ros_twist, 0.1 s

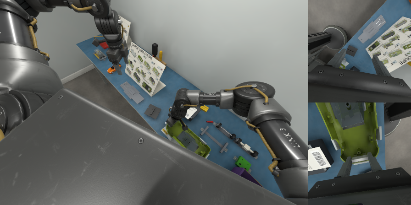R 371 17 920, 0 0 -100, -93 36 0, 47. L 431 381 1220, 0 0 -100, 98 20 0, 80. Base. Camera 109 29 1617, 44 22 -87, 45 -89 0

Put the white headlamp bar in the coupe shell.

right_twist: {linear: {x: 0.001, y: 0.003, z: -0.032}, angular: {x: 0.00, y: 0.00, z: 0.00}}
right_gripper: {position: 0.037}
left_twist: {linear: {x: 0.000, y: 0.000, z: 0.000}, angular: {x: 0.00, y: 0.00, z: 0.00}}
left_gripper: {position: 0.080}
cmd_vel: {linear: {x: 0.000, y: 0.000}, angular: {z: 0.00}}
